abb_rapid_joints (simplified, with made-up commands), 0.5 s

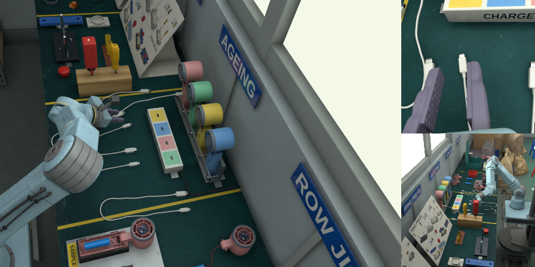R joints 9 44 75 124 84 -77 138, 502 319 80, 80 23 -55, 26 -97 -1, 26. Torso joints 344. Base. Camera 365 -483 1033, 31 56 -77, 94 -30 16
MoveAbsJ [9.4,43.6,75.2,123.7,84.0,-77.5,137.8], v10, fine, tool0;
g_MoveTo 26.4;
Set_torso [344.4];
Set_base [0.0,0.0,0.0];

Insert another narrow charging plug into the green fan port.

MoveAbsJ [9.3,44.2,74.5,125.7,82.9,-78.5,140.4], v30, fine, tool0;
g_MoveTo 27.0;
